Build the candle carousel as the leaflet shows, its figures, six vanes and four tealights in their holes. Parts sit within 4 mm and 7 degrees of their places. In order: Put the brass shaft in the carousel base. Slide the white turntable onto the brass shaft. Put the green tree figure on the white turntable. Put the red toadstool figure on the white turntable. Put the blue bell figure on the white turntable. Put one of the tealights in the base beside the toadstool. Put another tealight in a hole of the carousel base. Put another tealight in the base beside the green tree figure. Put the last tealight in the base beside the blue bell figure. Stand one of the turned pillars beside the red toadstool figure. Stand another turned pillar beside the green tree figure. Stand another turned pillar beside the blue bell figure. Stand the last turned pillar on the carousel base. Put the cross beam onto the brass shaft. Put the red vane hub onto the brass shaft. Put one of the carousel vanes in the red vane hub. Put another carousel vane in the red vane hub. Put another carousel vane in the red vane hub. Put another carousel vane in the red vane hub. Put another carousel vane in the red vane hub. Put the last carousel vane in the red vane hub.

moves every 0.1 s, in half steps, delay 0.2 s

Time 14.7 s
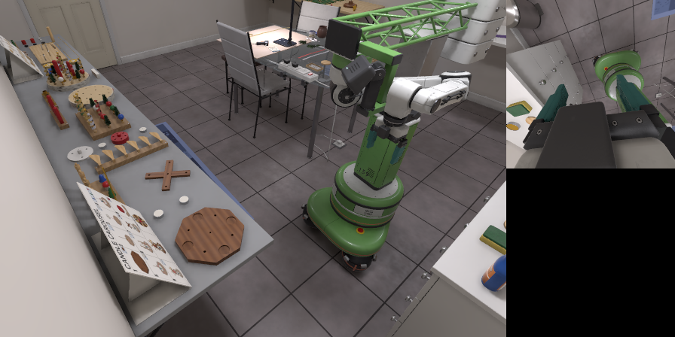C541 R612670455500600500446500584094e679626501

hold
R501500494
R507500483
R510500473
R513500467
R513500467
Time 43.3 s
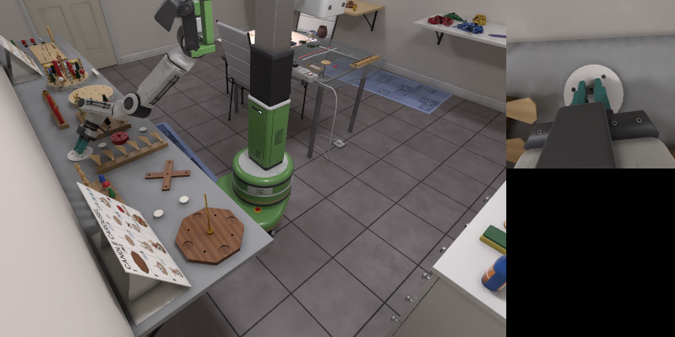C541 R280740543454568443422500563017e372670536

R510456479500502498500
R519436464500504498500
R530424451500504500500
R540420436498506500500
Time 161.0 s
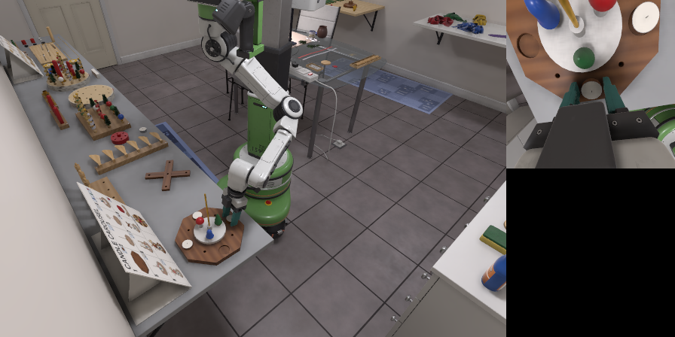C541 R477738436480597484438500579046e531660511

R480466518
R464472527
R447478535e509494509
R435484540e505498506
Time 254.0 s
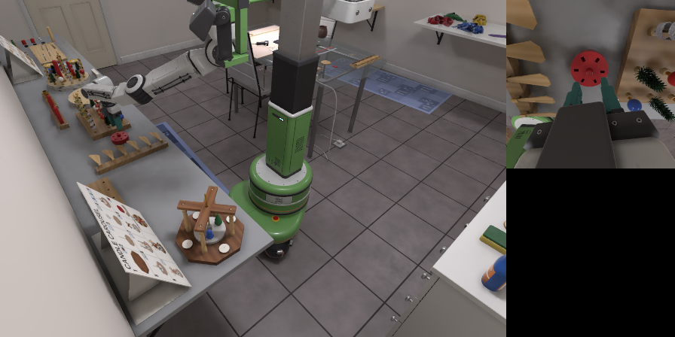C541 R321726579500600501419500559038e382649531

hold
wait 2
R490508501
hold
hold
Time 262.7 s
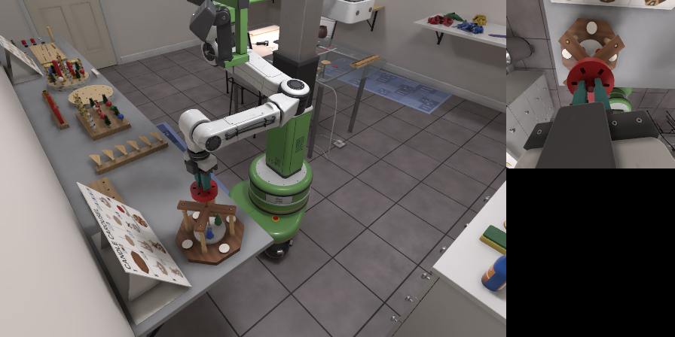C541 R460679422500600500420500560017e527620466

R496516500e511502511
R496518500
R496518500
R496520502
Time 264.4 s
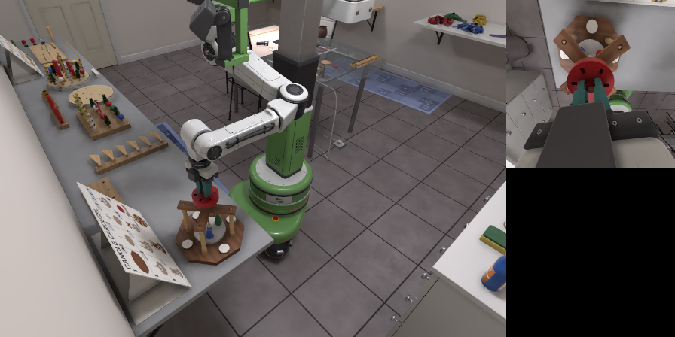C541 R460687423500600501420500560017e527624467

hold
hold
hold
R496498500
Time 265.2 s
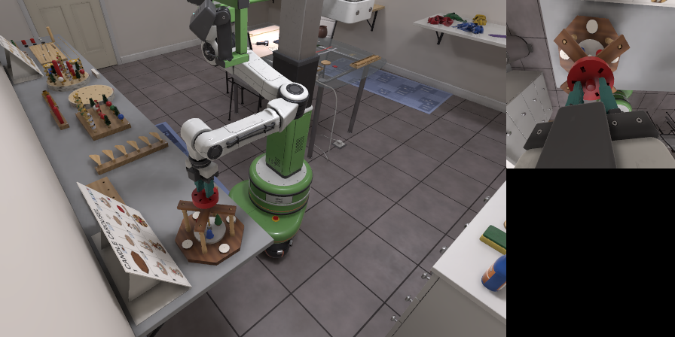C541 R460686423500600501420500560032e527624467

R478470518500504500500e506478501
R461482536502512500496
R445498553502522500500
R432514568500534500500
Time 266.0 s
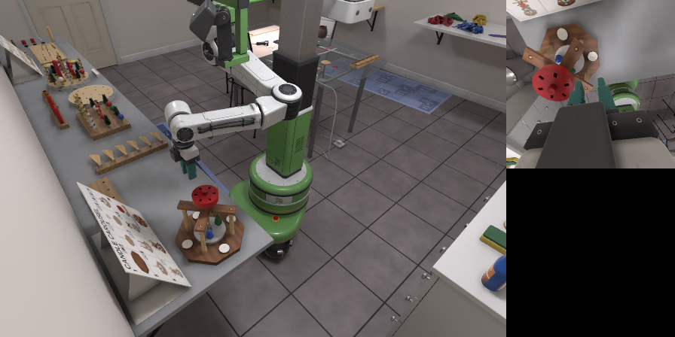C541 R445681438500600501437500577028e521622461

R424544595502552500500
R424546595502550500500
R424546593500548500500
R424546593500548498500
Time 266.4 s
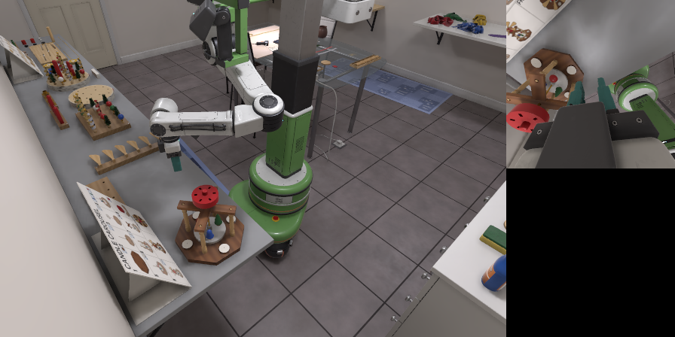C541 R428690461502600501475499597028e508627454

R426546595502546498500e416526480
R426546595502544500500
R424544593500542500500
R422544593500542500500
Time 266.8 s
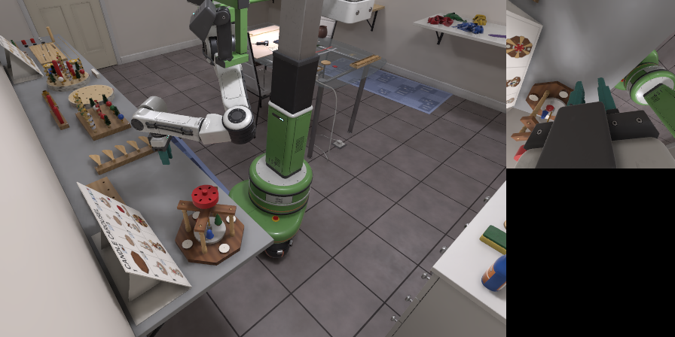C541 R412700481503600501509499600028e485635448

R422542591500540500500
R420540592500540500500
R418538592500538500500e390520526
R418536592500536500500
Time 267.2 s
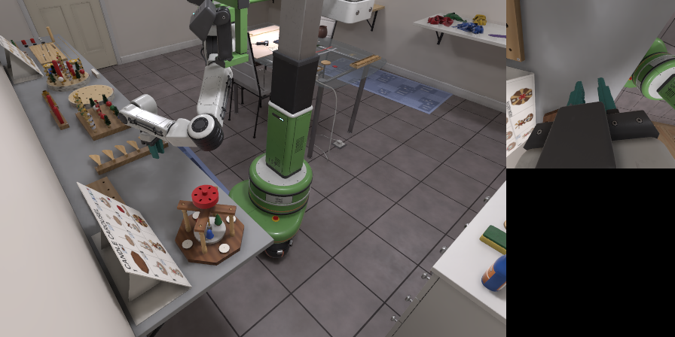C541 R397708501504600500539499592028e458644449

R416534590500536500500
R414534590500534500500
R414534590502530502500
R413530586502526502500e417506558
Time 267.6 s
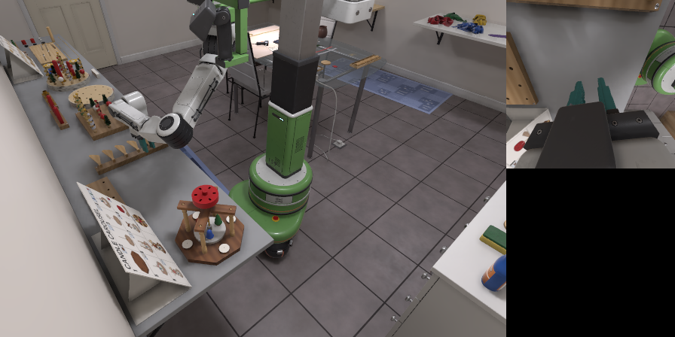C541 R380715520504600499562498578028e431649458

R415528580500520500500e423500559
R424528569500514500500e439500556
R439528556500508502500
R457528536
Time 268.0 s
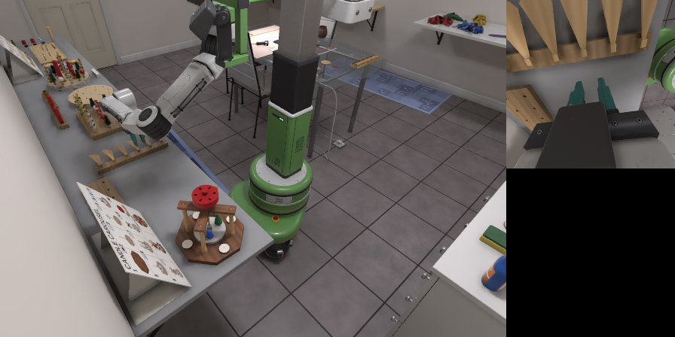C541 R363721538505600498575498566028e409652474

R474524520
R485520507
R490514503
R494510501
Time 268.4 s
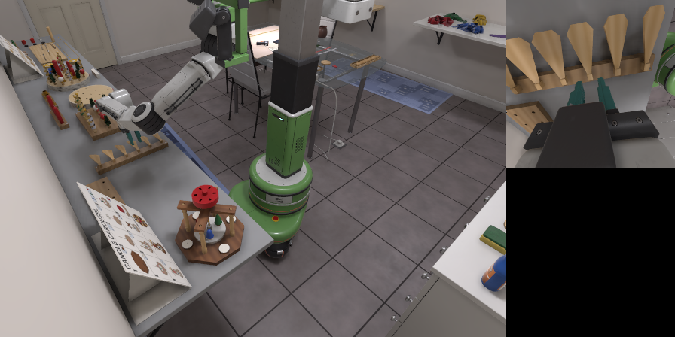C541 R356726545504600498577498564028e402653484

hold
hold
hold
hold
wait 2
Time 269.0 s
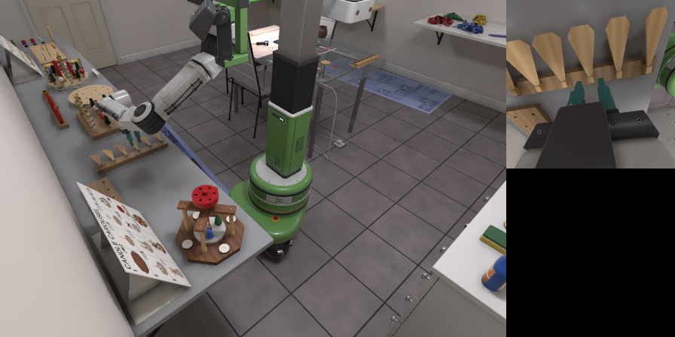C541 R355727545503600498576498564028e401654485

hold
hold
hold
R496506500
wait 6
R498512498
R498520498
R498534498498502498500
R500542498
R500544498
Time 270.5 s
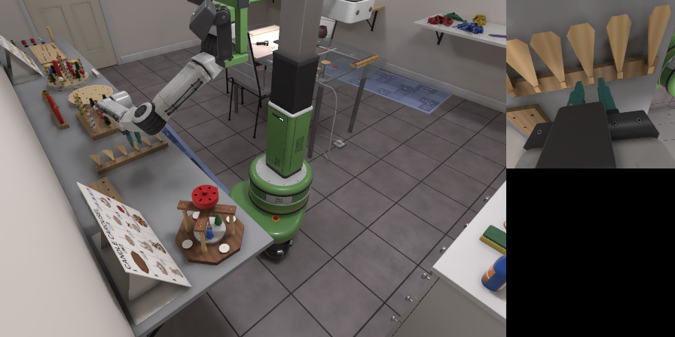C541 R356729545503600498576498564028e402655485

R498540498500500500472
R496530500
R496518500
hold
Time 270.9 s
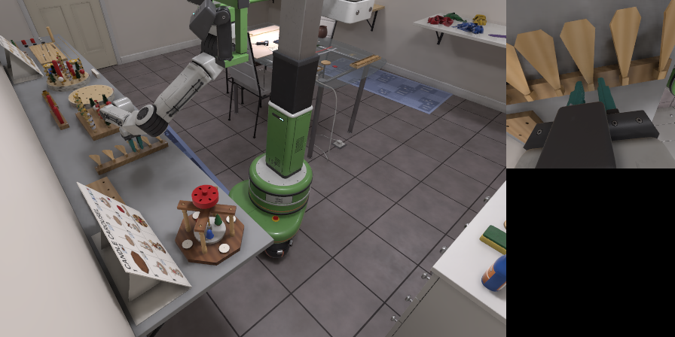C541 R356736545504600497577498564028e403658487

hold
hold
hold
hold
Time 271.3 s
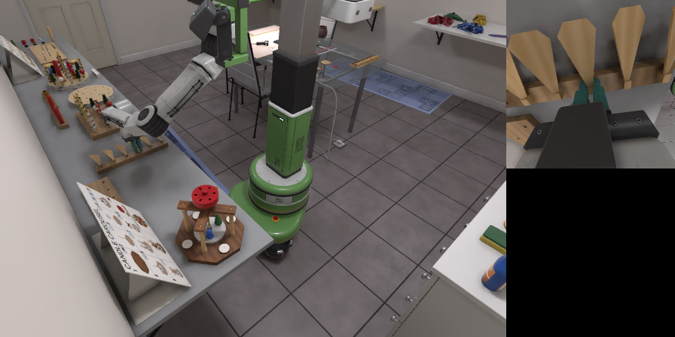C541 R356738545504600497577498564012e403659487

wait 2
R496500500
R496496500
R496490500
R496482500e506484473
R499474494500498500500e509480467
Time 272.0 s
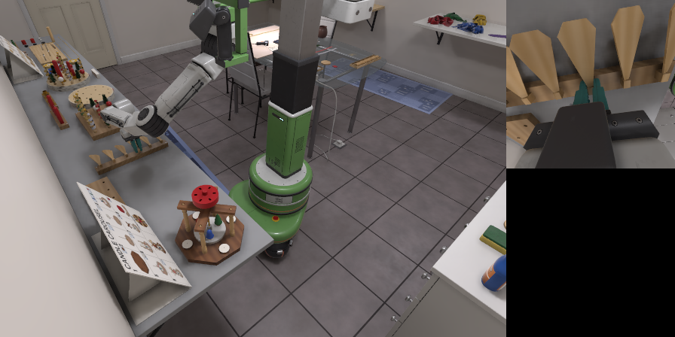C541 R356737545504600497577499564012e403659487

R507472485500494500500
R521468468500482500500
R534462453500470500500
R548458433500458500500
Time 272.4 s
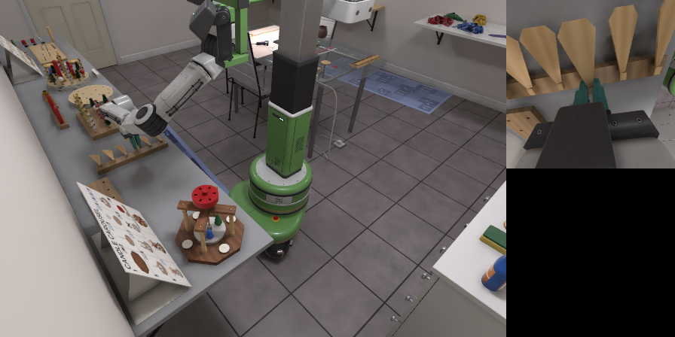C541 R357732543504600497576499565012e403656484

R559458420500448498500e598490411
R568456409502442498500e612486411
R570454407500440498500
R570454405500440500500
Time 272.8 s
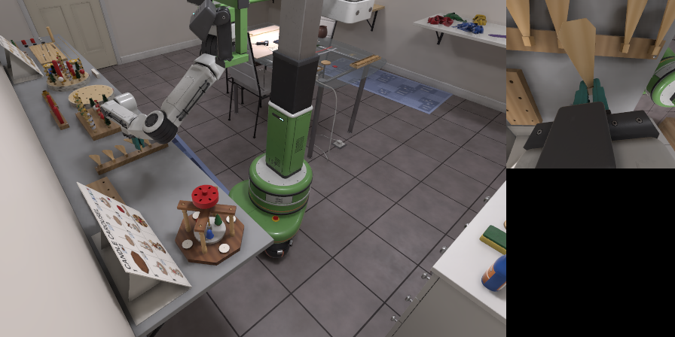C541 R365723532503600498558499581012e417655470

R570454405500440500500
R572454405500438500500
R570454405500438498500e645478461
R570454403500438498500e646472471
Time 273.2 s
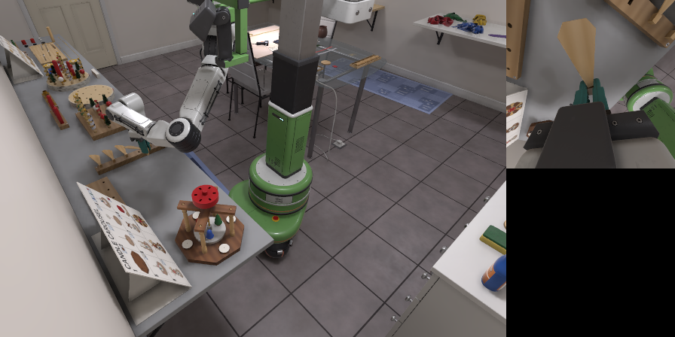C541 R383712510503600501513499599012e441653457

R570454403500438500500e647472485
R570454405498438500500e646474497
R570454405498438500500e641474507
R570454403500438500500e635446504
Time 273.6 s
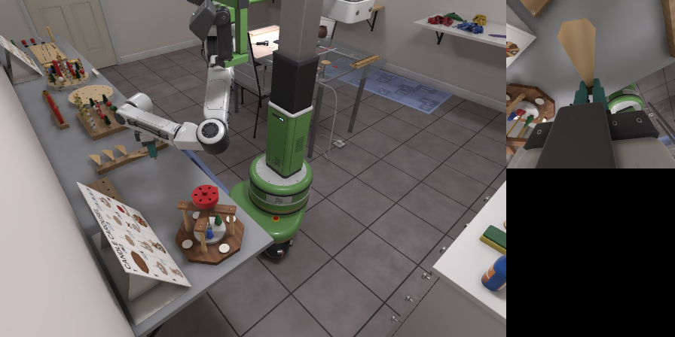C541 R398701489501600502467499595012e467649451

R570456403500440500500e629432506
R570456403498444500500
R570458403498448500500
R571460401500456500500
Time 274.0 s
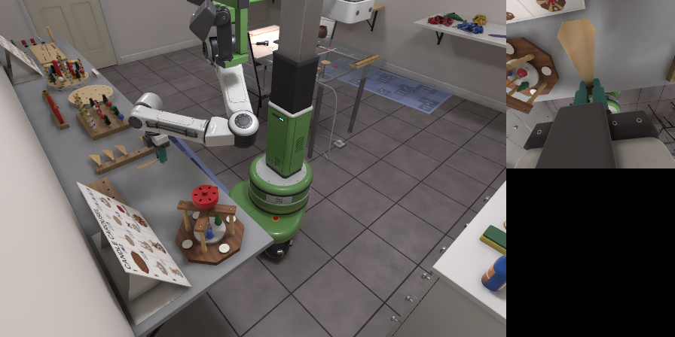C541 R414691469500600502429499571012e491640451

R573464401500464500500e592464538
R573466401500476500500
R573470401498486500500
R573476401
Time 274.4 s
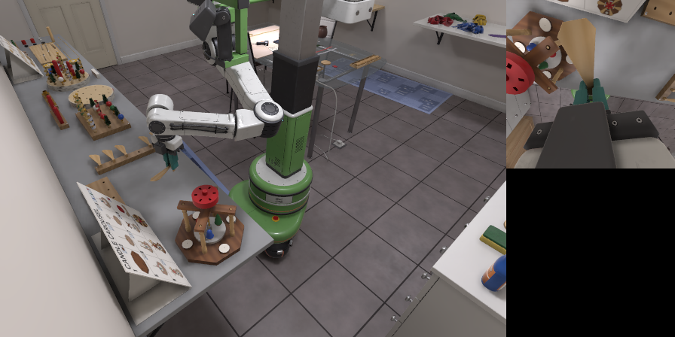C541 R430681448499600501410498543012e509633456

R573482403e549470528
R564490414e538476523
R554498429e528484518
R535508449e521492514
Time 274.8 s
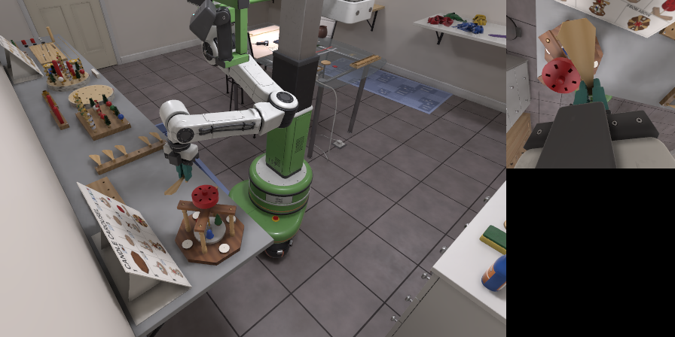C541 R446675427498600501407498538012e519627461

R521514468e515502513
R509518485e511508511
R501518494e511508511
R498516498
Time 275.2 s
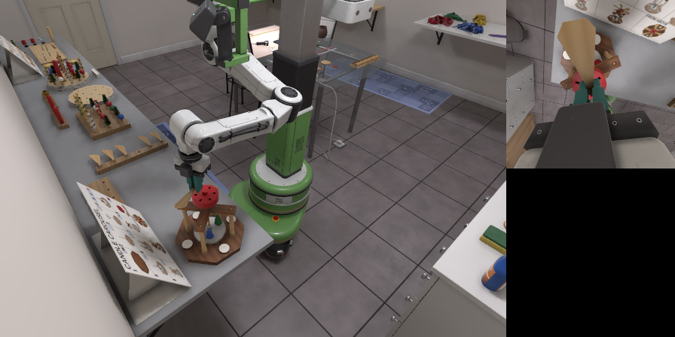C541 R455676415498600501407498538012e521625462

R496512500
hold
hold
hold
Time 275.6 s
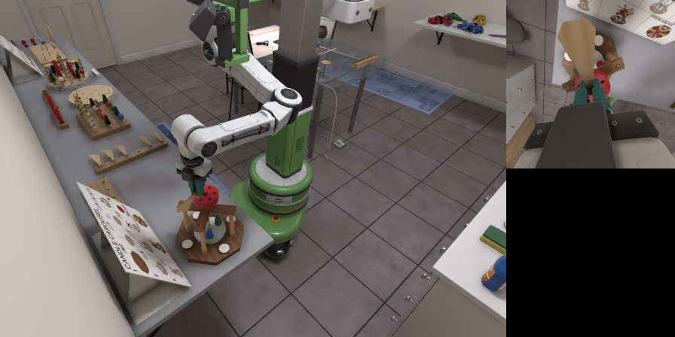C541 R456678414498600501407498538012e521626462

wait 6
R496500500
hold
hold
hold
R498506500502498500500
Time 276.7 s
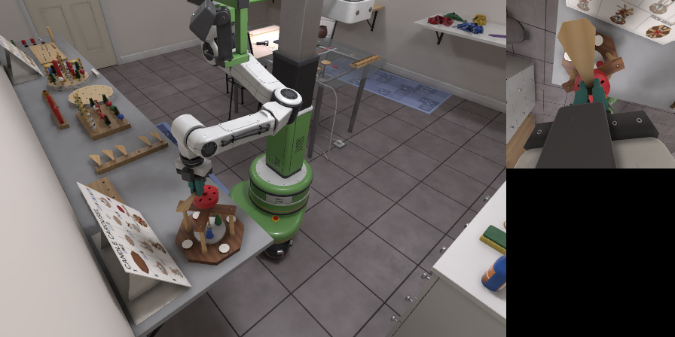C541 R456678414498600501407498538012e521626462

R498508500
R498510500504500498500
R498512500506500497500
R498516500506498497500
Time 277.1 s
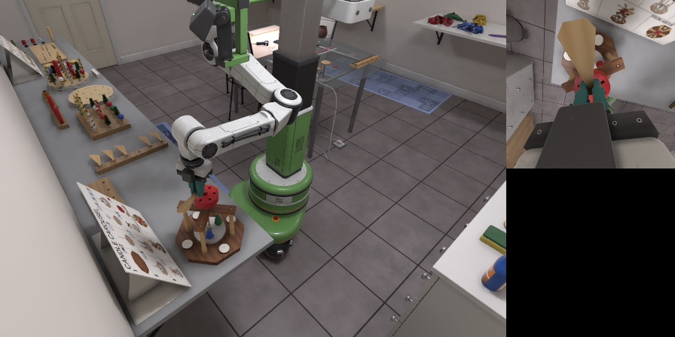C541 R456679414498600502407498537012e521626462

R498518502504498498500
R498516500
R498516500
R498520500502500500500
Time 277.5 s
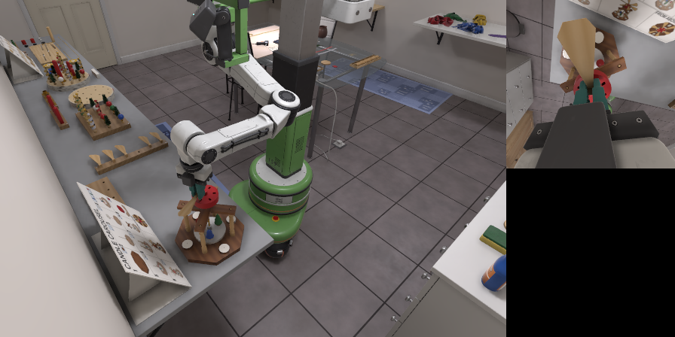C541 R456681414500600505407498536012e519627461

R498522502
R496520502
R496516500
R496512500
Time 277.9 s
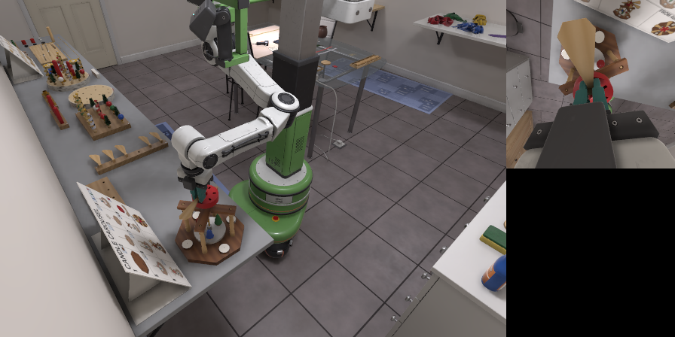C541 R457685414500600506407498536012e519629462

R496510500
hold
hold
hold
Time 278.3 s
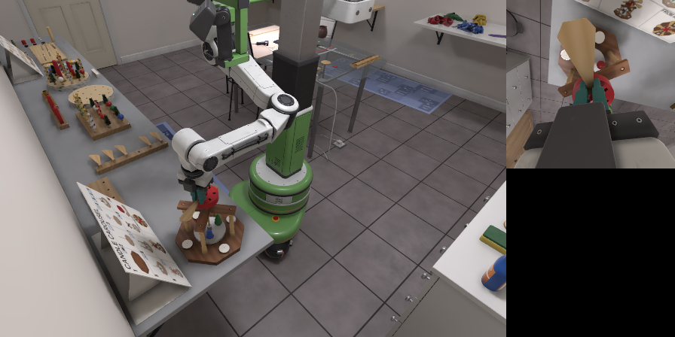C541 R456687414500600506407498536012e519631462

R498502500500500500510
R498502500500500500505
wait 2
R496500500
R496492500
